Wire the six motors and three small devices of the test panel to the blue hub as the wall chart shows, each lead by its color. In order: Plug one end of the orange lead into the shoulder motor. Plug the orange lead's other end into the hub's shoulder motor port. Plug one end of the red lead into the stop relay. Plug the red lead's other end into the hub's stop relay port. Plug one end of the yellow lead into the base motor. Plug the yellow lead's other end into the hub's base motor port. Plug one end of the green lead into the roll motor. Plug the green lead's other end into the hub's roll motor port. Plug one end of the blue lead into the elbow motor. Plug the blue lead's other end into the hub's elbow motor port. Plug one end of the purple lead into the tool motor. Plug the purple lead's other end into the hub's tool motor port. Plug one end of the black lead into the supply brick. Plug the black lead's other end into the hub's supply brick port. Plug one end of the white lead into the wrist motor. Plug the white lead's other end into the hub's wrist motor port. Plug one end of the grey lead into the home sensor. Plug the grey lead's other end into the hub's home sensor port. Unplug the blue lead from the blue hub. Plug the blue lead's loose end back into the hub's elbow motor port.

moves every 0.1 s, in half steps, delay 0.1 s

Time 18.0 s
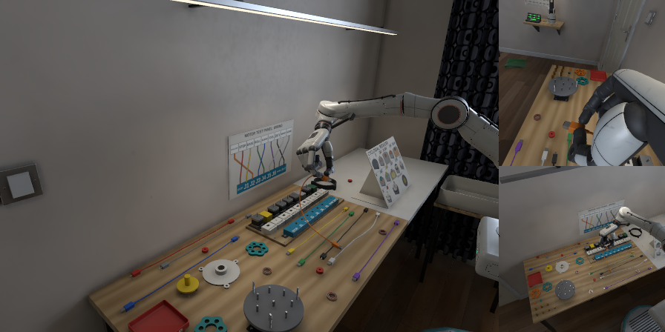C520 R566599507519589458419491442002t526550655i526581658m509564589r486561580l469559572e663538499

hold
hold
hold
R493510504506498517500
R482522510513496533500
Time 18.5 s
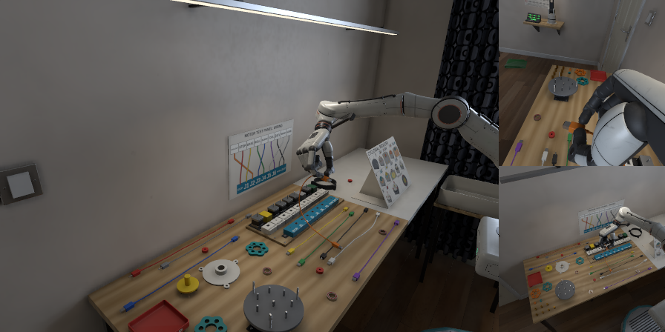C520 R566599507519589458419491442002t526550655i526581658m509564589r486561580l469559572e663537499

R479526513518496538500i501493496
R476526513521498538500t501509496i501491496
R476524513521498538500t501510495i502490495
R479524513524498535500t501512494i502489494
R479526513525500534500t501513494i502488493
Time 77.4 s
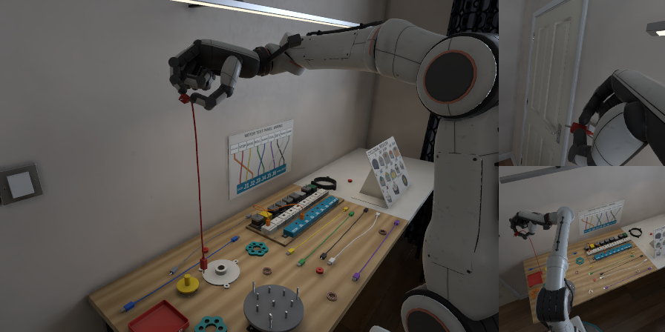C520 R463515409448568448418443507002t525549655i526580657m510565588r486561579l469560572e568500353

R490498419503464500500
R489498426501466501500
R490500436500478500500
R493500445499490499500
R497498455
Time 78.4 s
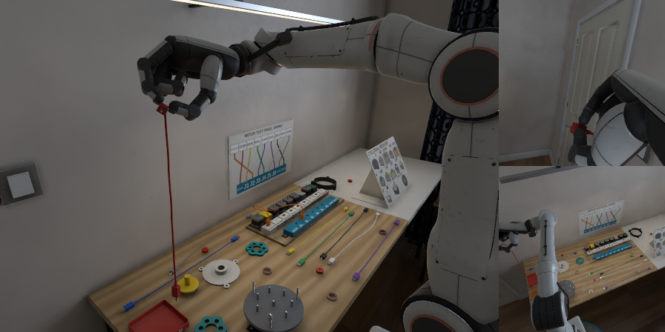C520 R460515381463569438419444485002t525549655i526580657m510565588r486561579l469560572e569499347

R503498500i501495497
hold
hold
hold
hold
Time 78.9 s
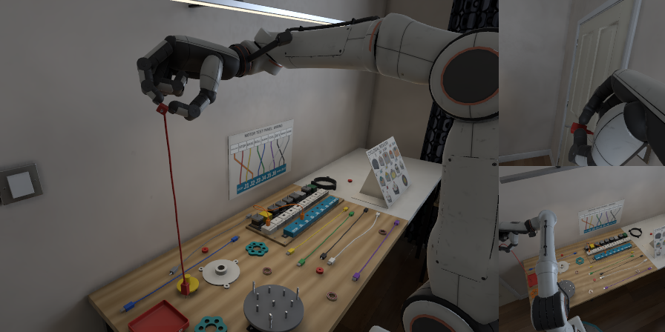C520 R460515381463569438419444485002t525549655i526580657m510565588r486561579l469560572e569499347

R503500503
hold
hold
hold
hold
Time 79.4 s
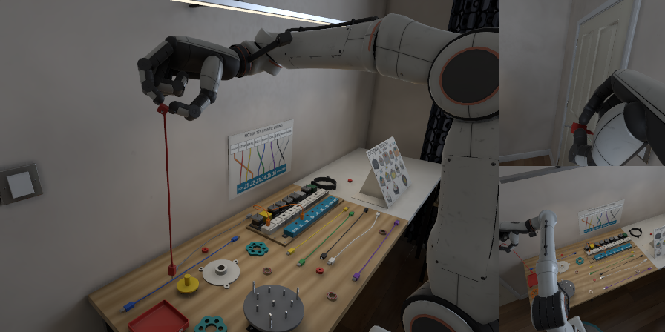C520 R460515381463569438419443485002t525549655i526581657m510565588r486561579l469560572e569499347

B500499500
B499496500
B497490500
B495483500
B494477500
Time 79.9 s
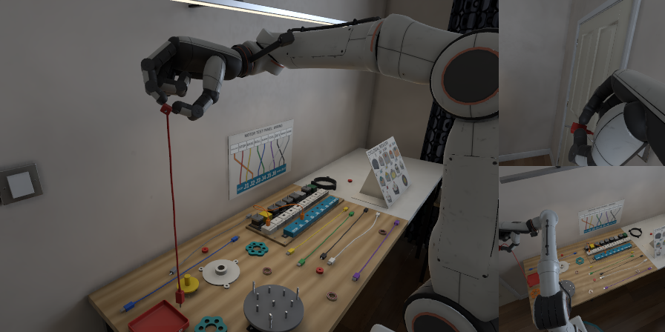C520 R462515383464569438419444485002t525549655i526581657m510565588r486561579l469560572e570499349

B493471500
B491465500
B489460500
B488456500
B487450500
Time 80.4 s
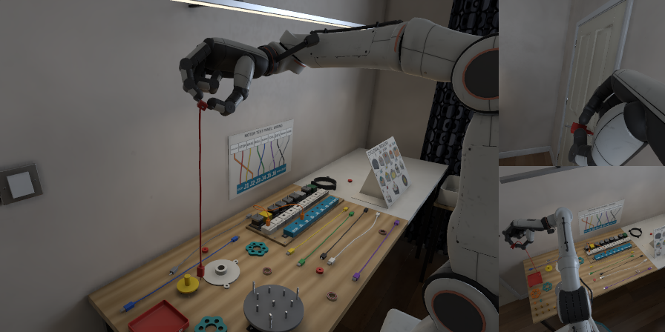C520 R477515394464569438419444485002t525549655i526581657m510565588r486561579l469560572e584499359

B486446500
B485443500
B483439500
B483437500
B482433500
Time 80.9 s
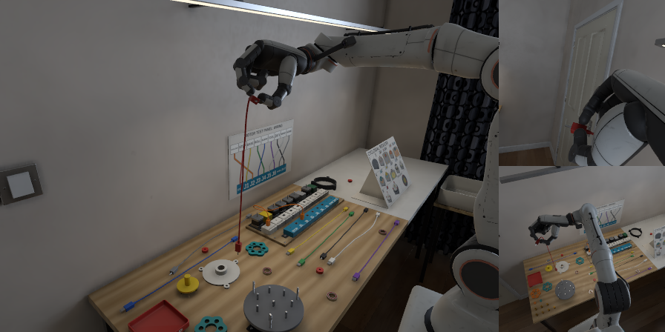C520 R499515412463569438419444485002t525549655i526581657m510565588r486561579l469560572e608499378

B482431500
B481429500
B481428500
B481429500
B481429500
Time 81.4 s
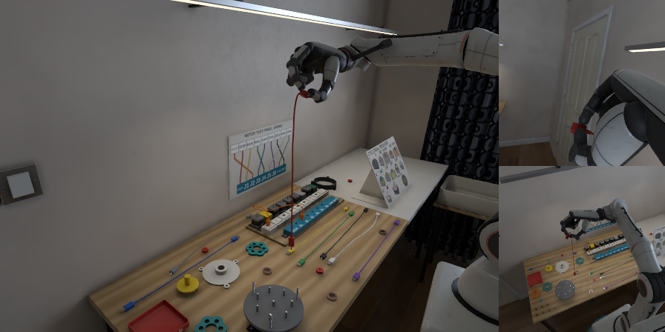C520 R533515438463569438419444485002t525549655i526581657m510565588r486561579l469560572e638499402

B481431500
B482431500
B483434499
B483436500
B483438500
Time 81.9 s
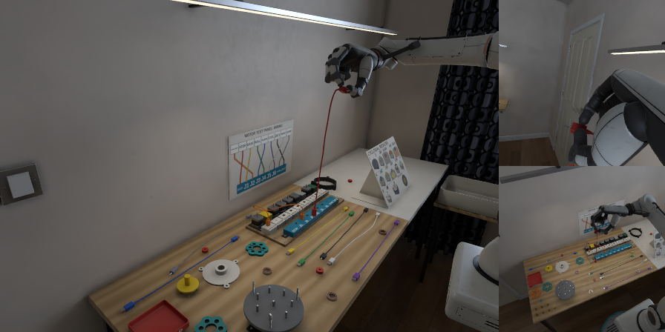C520 R563515462463569438419443485002t525549655i526581657m510565588r486561579l469560572e669499426

B484441500
B486446500
B487451500
B488455500
B489460500
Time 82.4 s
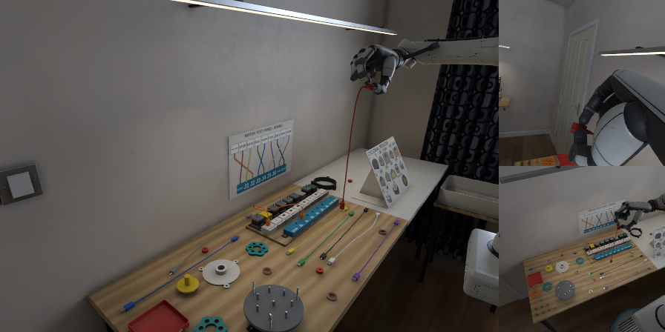C520 R587515481463569438419443485002t525549655i526581657m510565588r486561579l469560572e694499446

B491465500
B492471500
B494476500
B495482500
B497489500
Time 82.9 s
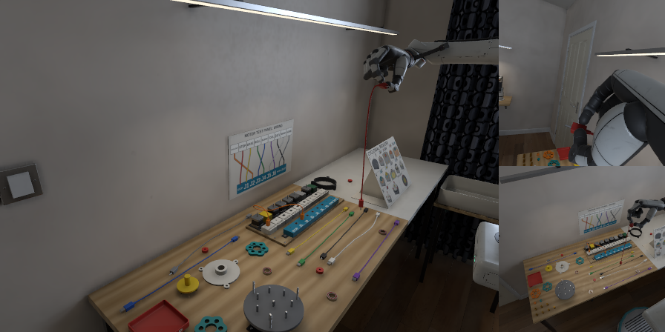C520 R601515492463569438419443485002t525549655i526580657m510565588r486561579l469560572e709499457

B498495500
hold
hold
hold
hold
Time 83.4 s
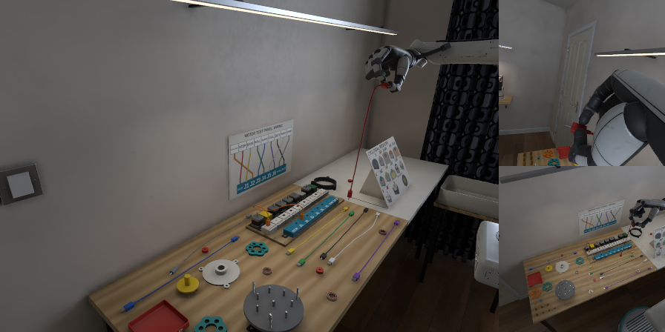C520 R603515493463569438419443485002t525549655i526580657m510565588r486561579l469560572e711499459

hold
hold
hold
hold
R501520499503496494500
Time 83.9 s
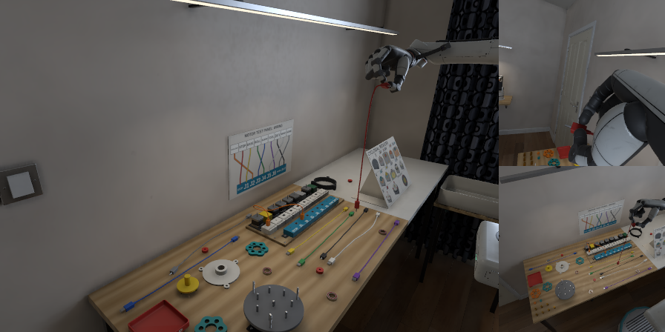C520 R603515493463569438419444485002t525549655i526580657m510565588r486561579l469560572e711499459

R500546497506492486500
R497576494507486476500t501507496i501494497
R496596493511482469500
R494610494513478465500
R497616494514476463500t501509496i501493497
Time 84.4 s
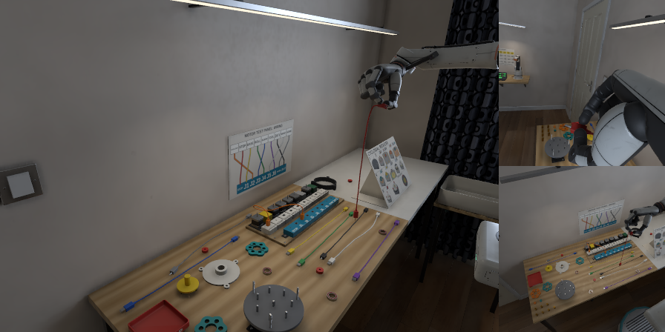C520 R603534492485578440412462472002t525549655i526581657m510565588r486561579l469560572e706500464

R497618494515474465500t501510495i501492496
R494616494515472465500t501511495i502490495
R484614504514474469500t501513494i502489494
R472606523511480475500t502514493i503488493
R456594544504488484500
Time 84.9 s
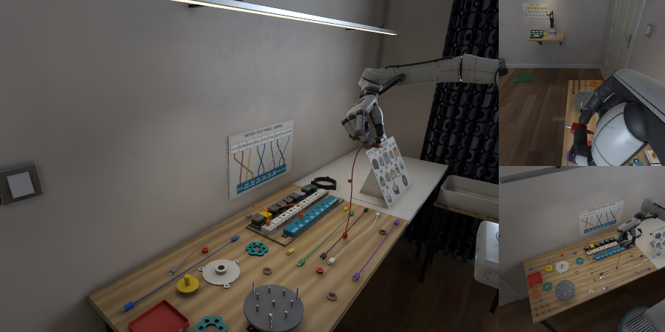C520 R602567493526583451415496448002t524549654i526581657m510565588r486561579l469560572e690507476

R442582561500496494500
R438576568
R438572568503502503500
R439570567506502508500
R441568562507500518500
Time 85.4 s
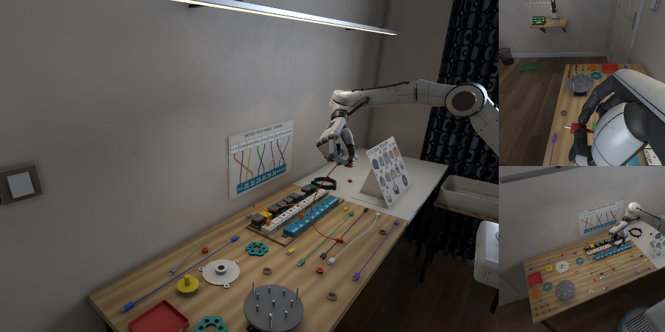C520 R586589510532582453417501444002t524550654i527581657m510565588r486561579l469560572e669526493

R452554542510500530500
R463536523514502537500
R472524514517502540500
R473524513520502540500
R473526513523504540500
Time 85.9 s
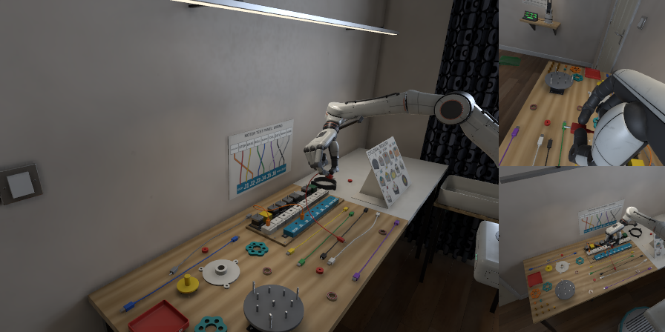C520 R573603519509592462419484443002t524550654i527581657m510565588r486561579l469560572e665534498

R473524510524504538500
R476524510526504537500
R475524509528504534500
R473524510530506532500
R475524509533504530500
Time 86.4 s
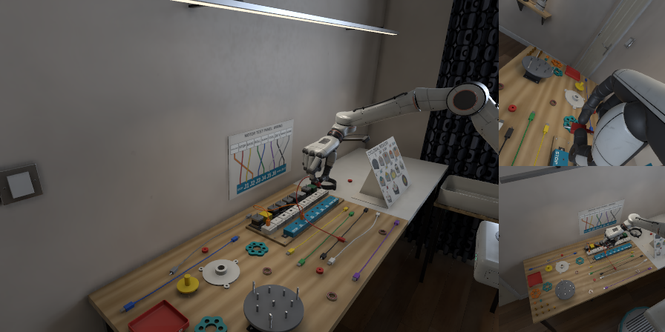C520 R563612523478596483425472440002t524550654i527581657m510565588r486561579l469560572e671525493

R476524510534504528500
R477524509535504527500
R479524507534504523500
R479520507534502520500
R480520509534502520500
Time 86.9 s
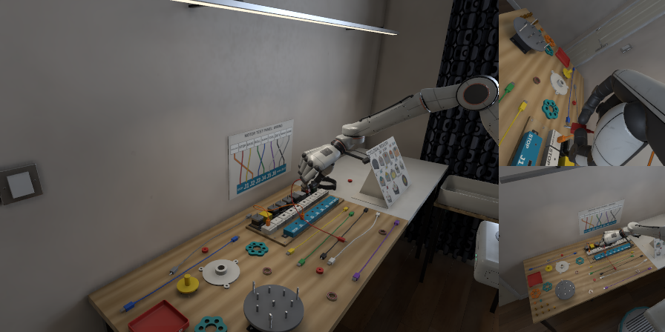C520 R554619526457590511430474434002t524550654i527581657m510565588r486561579l469560572e673520488

R480520509533502518500
R482520507531502517500
R483518506531502514500t503513494i501487493
R484518507531500511500
R482520507531498511500
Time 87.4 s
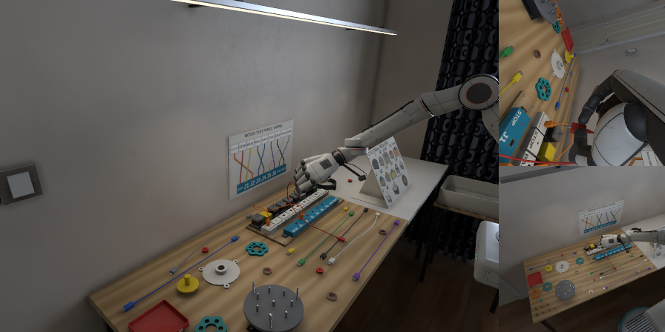C520 R548625529445576536432485428002t525550654i526581657m510565588r486561579l469560572e672519484

R475530514528498511500
R463540520525498508500
R448556533517500506500
R438568543
R448570535
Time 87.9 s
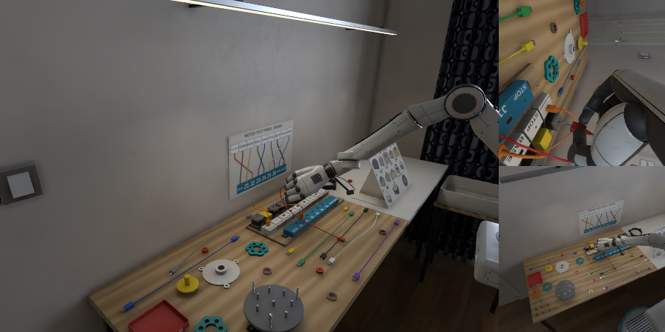C520 R536636536440563549434496425002t526549655i526580657m510565588r486561579l469560572e663527487

R463558520
R479542507
R489530503
R497512503
Rt500513495
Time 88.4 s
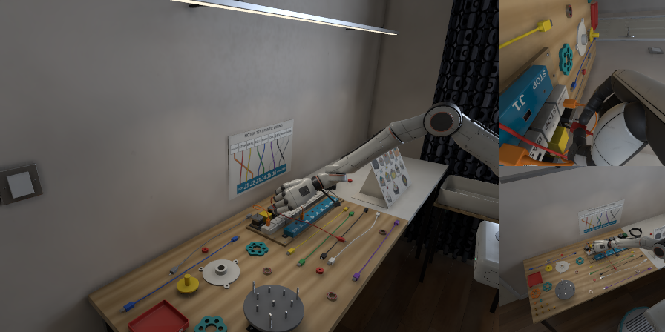C520 R528650540440563549434496425002t526549655i526580657m510565588r486561579l469560572e654542492

Rt499508497i501491496
Rt499507497i501493497
R501498499503500500500
R500506500510500501500
R499516501517500503500i501492496
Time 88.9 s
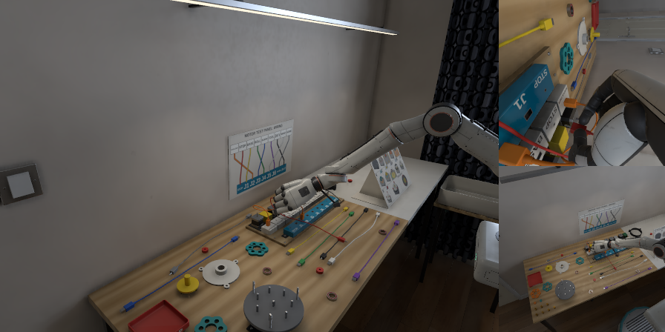C520 R528650540439562550434497425002t525549655i526580657m510565588r486561579l469560572e654542492

R499522501517500503500t501508497
R499520501513500501500
R500514500507500501500
R501510499
R504506499
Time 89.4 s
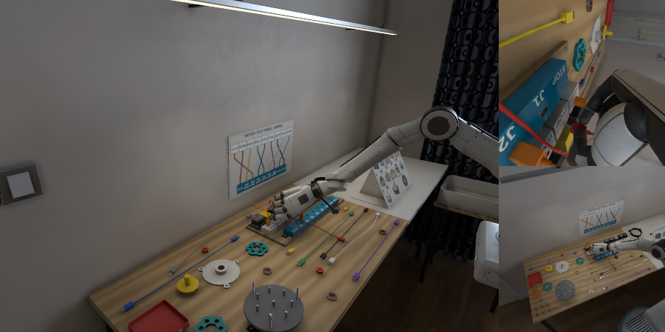C520 R527655541439555557434504425002t525549655i526580657m510565588r486561579l469560572e651545492

R504502499
R504504499t501509496i502491496
R506506497t501510495i502490495
R506506497t501512495i502488494
R506506497t502513494i502487493
